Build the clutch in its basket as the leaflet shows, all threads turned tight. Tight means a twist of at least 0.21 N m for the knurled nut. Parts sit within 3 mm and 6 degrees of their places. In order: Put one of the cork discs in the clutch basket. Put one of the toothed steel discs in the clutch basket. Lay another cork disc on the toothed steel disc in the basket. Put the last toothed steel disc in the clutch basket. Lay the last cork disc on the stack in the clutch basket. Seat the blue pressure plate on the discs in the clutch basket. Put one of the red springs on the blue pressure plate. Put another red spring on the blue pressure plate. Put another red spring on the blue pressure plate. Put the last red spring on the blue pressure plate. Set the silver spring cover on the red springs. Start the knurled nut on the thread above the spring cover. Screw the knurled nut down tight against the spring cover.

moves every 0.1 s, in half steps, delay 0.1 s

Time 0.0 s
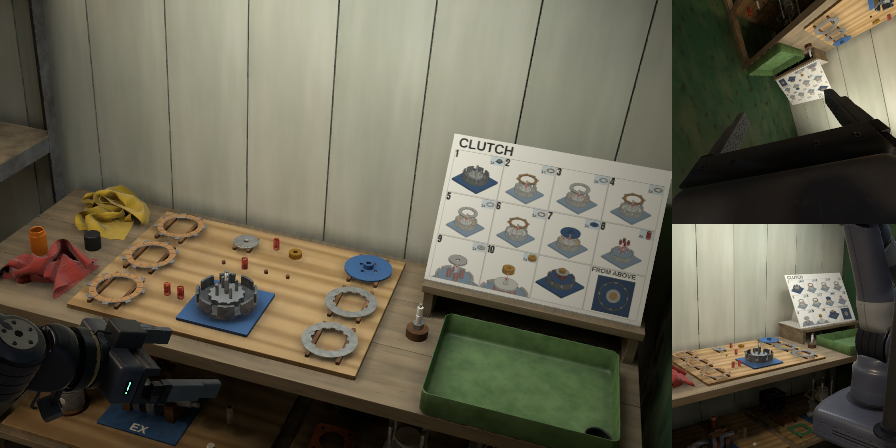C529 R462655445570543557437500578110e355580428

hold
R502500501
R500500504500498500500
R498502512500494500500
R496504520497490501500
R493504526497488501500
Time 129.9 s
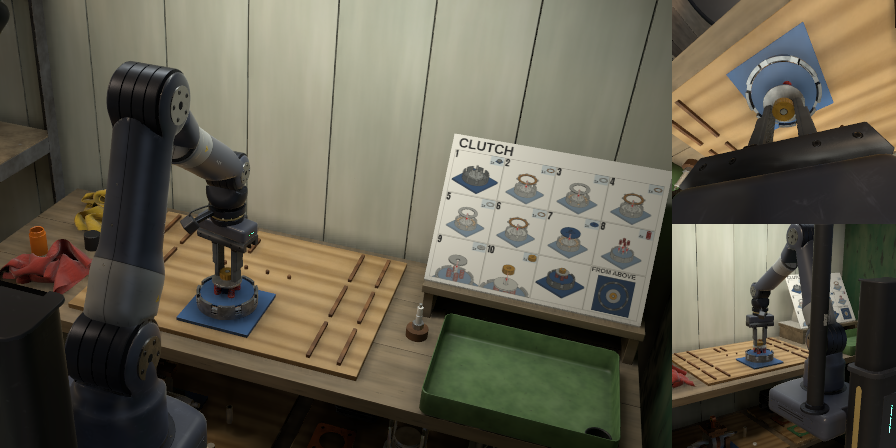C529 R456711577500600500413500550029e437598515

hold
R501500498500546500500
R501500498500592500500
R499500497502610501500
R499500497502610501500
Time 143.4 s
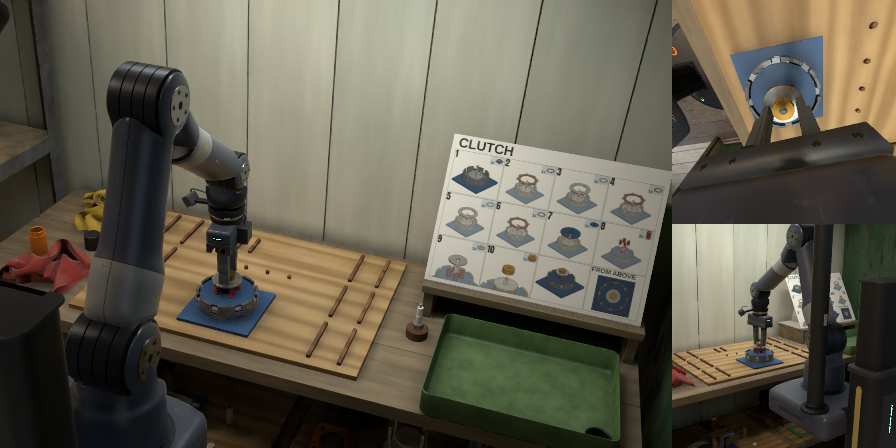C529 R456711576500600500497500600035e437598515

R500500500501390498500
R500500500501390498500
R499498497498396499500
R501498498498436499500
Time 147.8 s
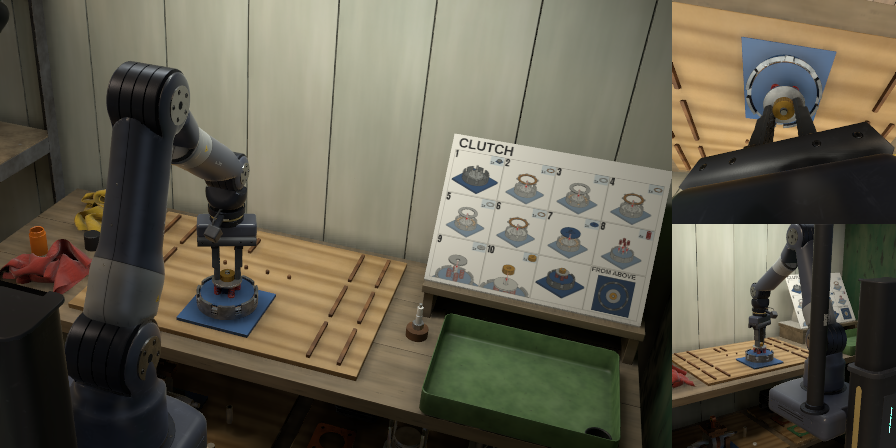C529 R456712577500600500400500502033e437598515

hold
hold
hold
R501500498500456500500
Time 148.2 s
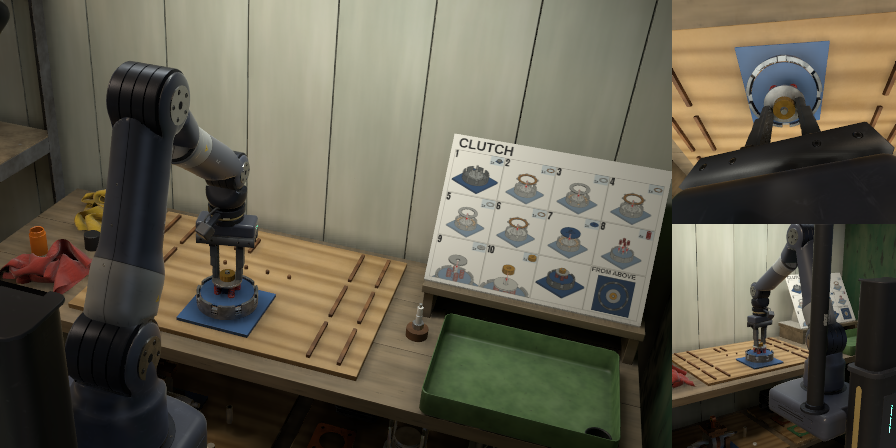C529 R456711576500600500400500507035e437598515

R501500498500414500500
R501500498500398500500
R501500498501396498500
R500500500501396498500
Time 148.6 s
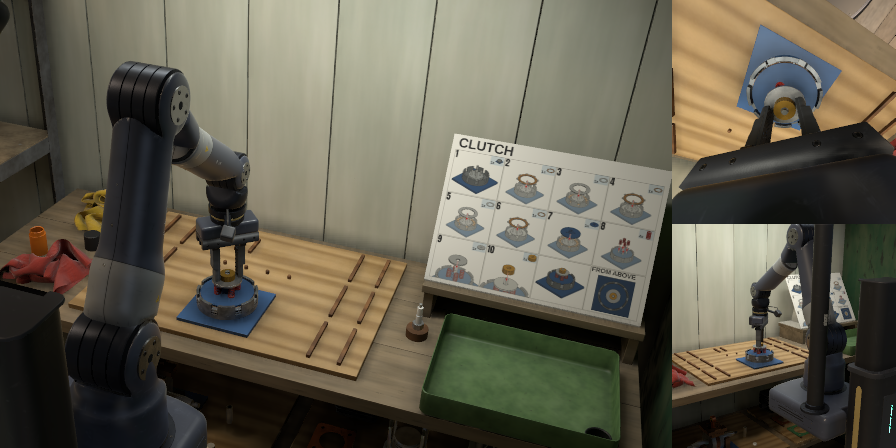C529 R456712576500600500419500441035e437598515

R498498499498394499500
R501498498498396499500
R501498498498398499500
R501500498500396500500
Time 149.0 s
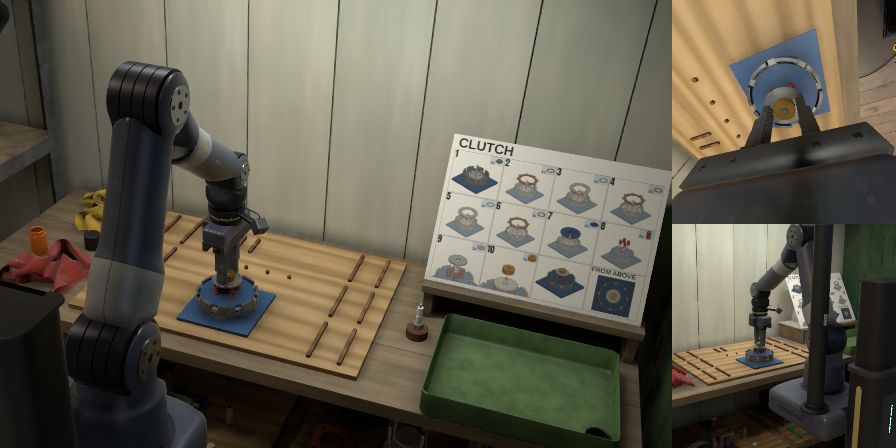C529 R456711576500600500484500401035e437598515

R500500500500396500500
R501500498500398500500
R501498498499396497500
R501498498499396497500
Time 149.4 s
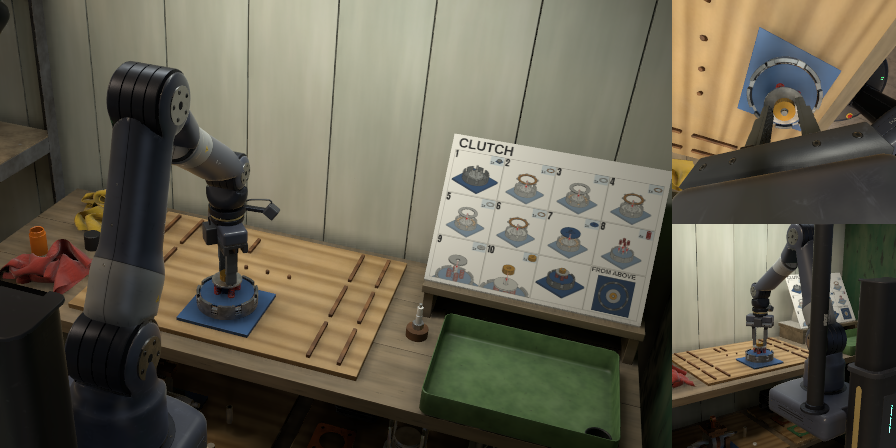C529 R456712576500600500557500418035e437598515

R498498499500396500500
R500500500500398500500
R501500498498396499500
R501500498498396499500
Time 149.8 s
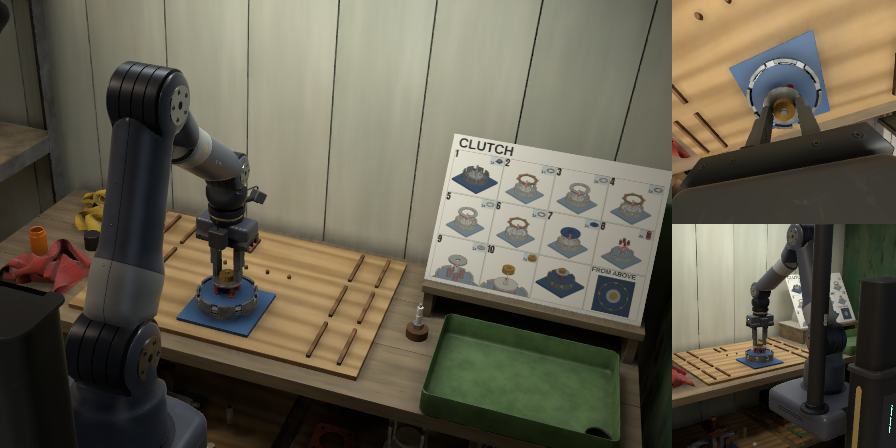C529 R456712576500600500598500482035e437598515

R500498500500396500500
R500498500501396498500
R501498498501396498500
R501500498498398499500
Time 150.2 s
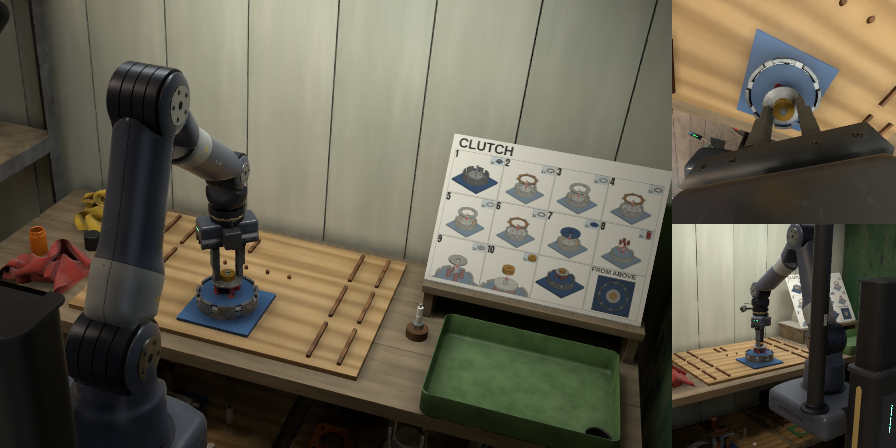C529 R456711576500600500577500564035e437598515

R501500498498398499500
R500500500498396499500
R499498497501396498500
R501500498501396498500
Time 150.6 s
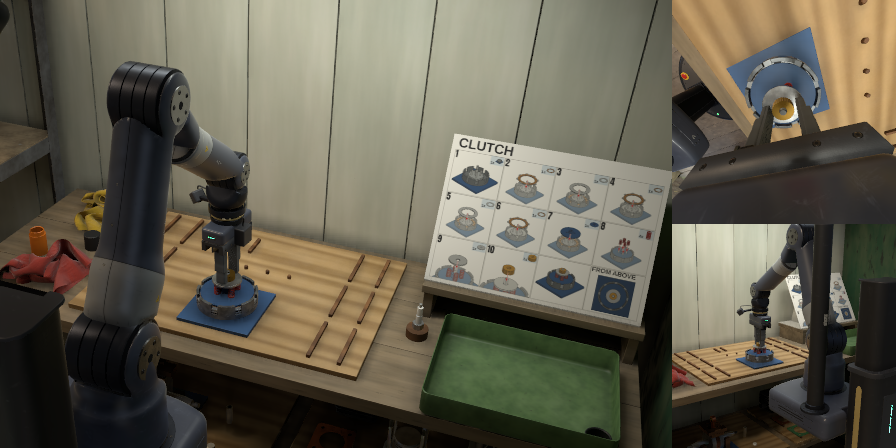C529 R456712576500600500520500598035e437598515

R501500498500404500500
R500500500500440500500
R500498500500478500500
hold
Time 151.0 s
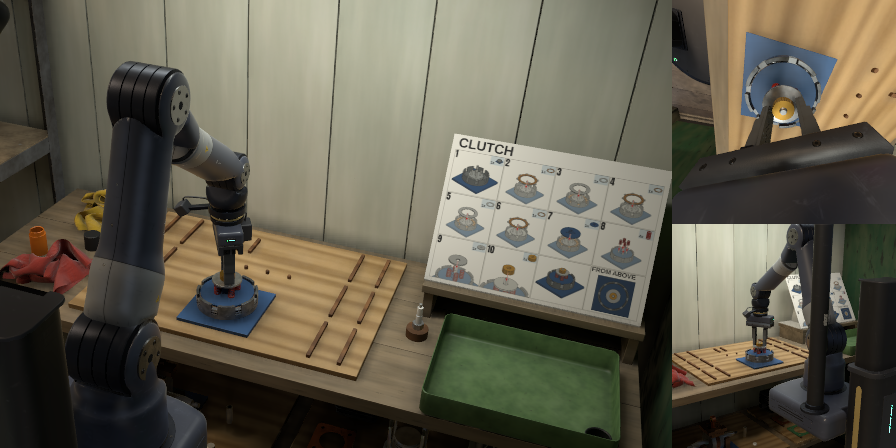C529 R456711577500600500474500597035e437598515

R501498498500500500485
hold
hold
hold
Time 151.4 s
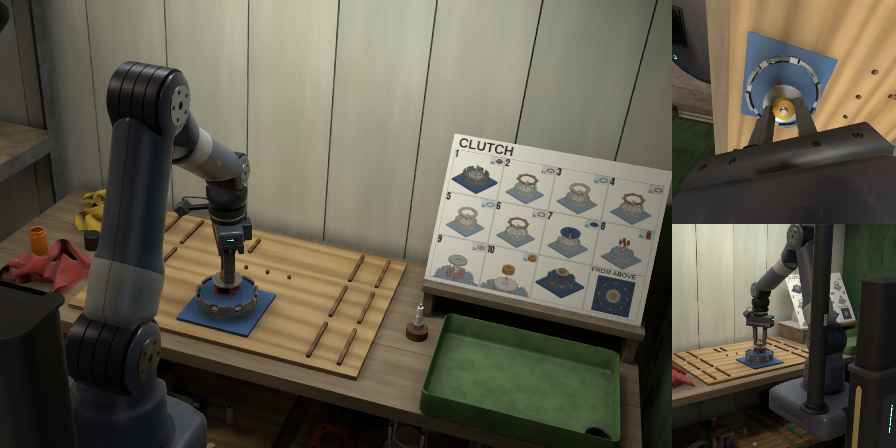C529 R456711576500600500474500597029e437598515

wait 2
R500500500500544500500
R500500500500590500500
R500500500502606501500
R500500500502608501500
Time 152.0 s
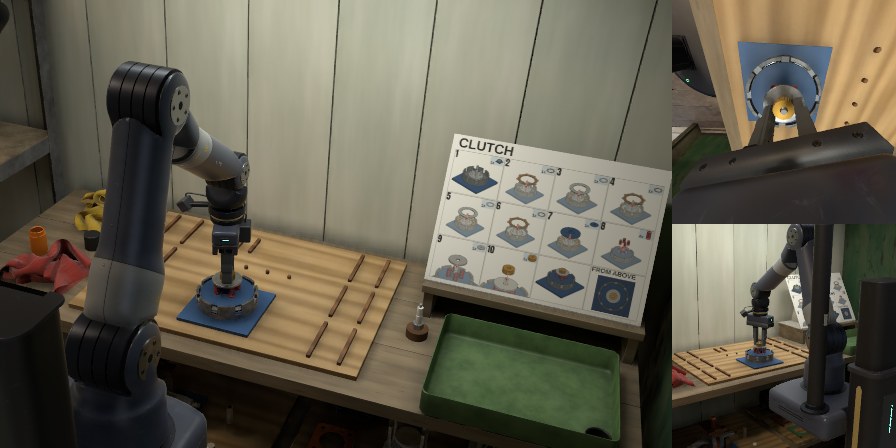C529 R456711576500600500516500599029e437598515

R500500500502606501500
R500500500502606501500
R500498500502608501500
R500498500502608501500
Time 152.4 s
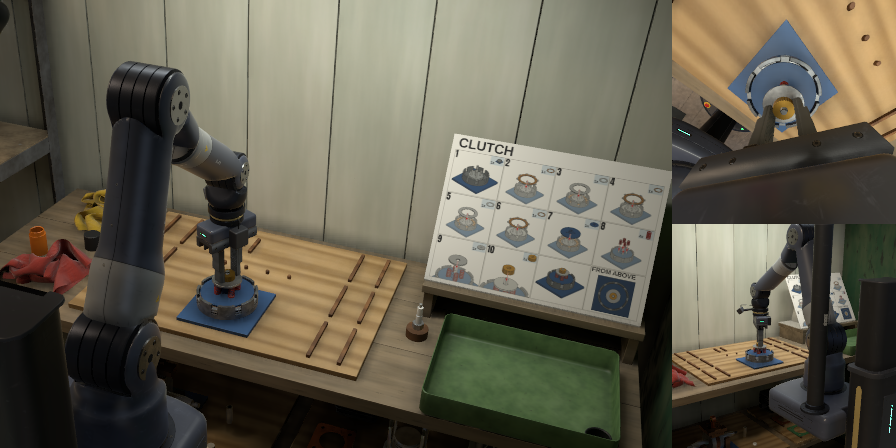C529 R456712576500600499582500557029e437598515

R501498503502606501500
R501498503502608501500
R502498501504606500500
R502498501504606500500
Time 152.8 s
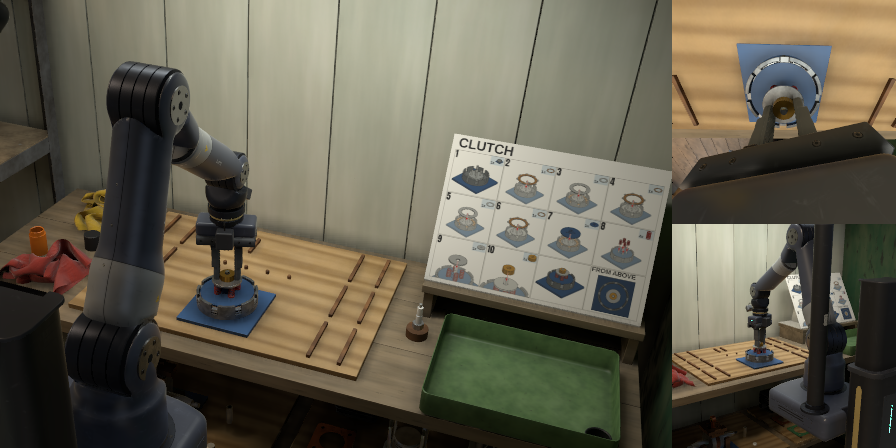C529 R456712576500600499598500482029e437598515

R502498501502608501500
R502498501502606501500
R502498501502606501500
R502498501502606501500
